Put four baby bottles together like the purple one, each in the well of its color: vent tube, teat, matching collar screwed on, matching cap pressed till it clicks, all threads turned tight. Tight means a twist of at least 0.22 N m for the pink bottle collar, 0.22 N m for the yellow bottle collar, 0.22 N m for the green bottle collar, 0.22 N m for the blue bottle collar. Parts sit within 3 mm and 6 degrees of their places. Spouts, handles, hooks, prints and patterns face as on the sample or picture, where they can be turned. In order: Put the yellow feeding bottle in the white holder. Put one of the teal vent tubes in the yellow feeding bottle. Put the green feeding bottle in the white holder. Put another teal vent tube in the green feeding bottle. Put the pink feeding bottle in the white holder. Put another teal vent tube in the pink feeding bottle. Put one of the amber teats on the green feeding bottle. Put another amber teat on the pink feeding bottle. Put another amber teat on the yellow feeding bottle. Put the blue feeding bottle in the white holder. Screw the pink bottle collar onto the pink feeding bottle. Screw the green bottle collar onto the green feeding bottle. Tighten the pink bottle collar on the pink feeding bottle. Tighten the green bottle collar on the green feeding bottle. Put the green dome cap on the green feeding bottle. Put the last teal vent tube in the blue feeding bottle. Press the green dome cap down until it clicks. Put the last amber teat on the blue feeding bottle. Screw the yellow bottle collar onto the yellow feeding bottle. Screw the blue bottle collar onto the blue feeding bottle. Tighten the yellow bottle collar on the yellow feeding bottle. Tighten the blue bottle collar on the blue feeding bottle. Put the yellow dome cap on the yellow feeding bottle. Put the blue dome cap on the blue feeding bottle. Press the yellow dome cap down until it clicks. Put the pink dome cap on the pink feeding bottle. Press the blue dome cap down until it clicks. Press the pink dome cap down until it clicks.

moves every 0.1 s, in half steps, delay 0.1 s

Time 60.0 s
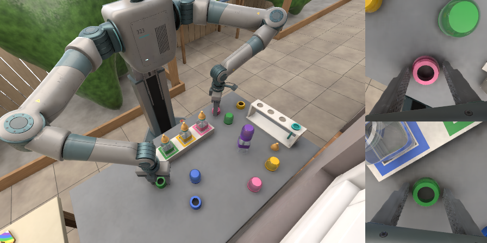C549 R454689319500600500600500495051e379581323 L531689426500600500471500404050e596584467

hold
R499500503500498500495 L499502503500500500496
R499488507500494500500e504488498 L497490499500498500505
R502470512500486500500 L493474495500496500500
R503436523500472500500 L485442481500492500500e497460477
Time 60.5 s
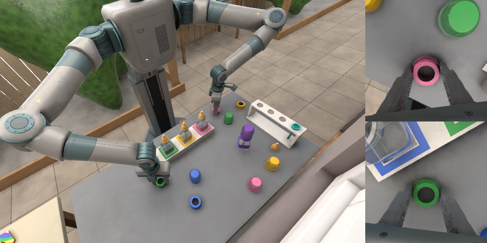C549 R454688320500600500600500497051e379581323 L531688426500600500471500404050e596584467

R507406535500454500500 L476412467500488500500e493444465
R509384547500440500500 L468392456500486500500e489428454
R510372554500430500500 L462382448500484500500e483424446
R510368558500424500500e498456501 L460380444500482500500e478420444
R511368560500422500500e501434502 L459376443500480500500e473416444
